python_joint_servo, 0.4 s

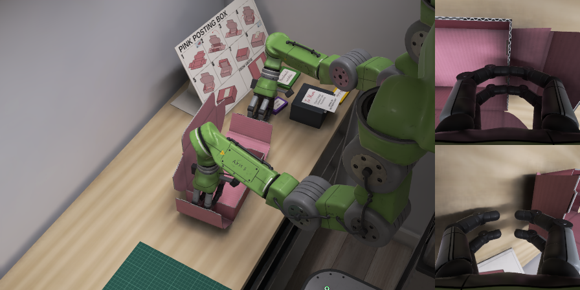R joints 22 17 38 24 71 -117 -80, 529 -242 43, -5 58 -81, -7 81 58, 22, tips 18 -19 130, 18 19 131, -18 19 131, -18 -19 131. L joints -10 -9 55 50 40 -118 -35, 498 120 59, -1 0 -100, -9 100 0, 0, tips 18 7 129, 18 -3 128, -18 -6 129, -18 5 128. Torso joints 789. Base. Camera 24 890 1287, 34 -58 -74, -87 -50 0
right.servo_j([0.390, 0.290, 0.659, 0.418, 1.232, -2.048, -1.389])
right.gripper.move(0.022)
right.move_thumb(0.018, -0.019, 0.130)
right.move_index(0.018, 0.019, 0.131)
right.move_middle(-0.018, 0.019, 0.131)
right.move_ring(-0.018, -0.019, 0.131)
left.servo_j([-0.179, -0.160, 0.953, 0.877, 0.699, -2.063, -0.608])
left.gripper.move(0.000)
left.move_thumb(0.018, 0.007, 0.129)
left.move_index(0.018, -0.003, 0.128)
left.move_middle(-0.018, -0.006, 0.129)
left.move_ring(-0.018, 0.005, 0.128)
torso.move(0.789)
base.move(0.000, 0.000, 0.000)

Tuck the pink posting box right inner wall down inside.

right.servo_j([0.335, 0.228, 0.721, 0.405, 1.342, -2.060, -1.334])
right.gripper.move(0.028)
right.move_thumb(0.018, -0.021, 0.130)
right.move_index(0.018, 0.022, 0.131)
right.move_middle(-0.018, 0.022, 0.131)
right.move_ring(-0.018, -0.022, 0.131)
left.servo_j([-0.179, -0.156, 0.935, 0.873, 0.690, -2.045, -0.620])
left.move_thumb(0.018, -0.009, 0.117)
left.move_index(0.018, 0.021, 0.110)
left.move_middle(-0.018, 0.019, 0.110)
left.move_ring(-0.018, -0.018, 0.111)
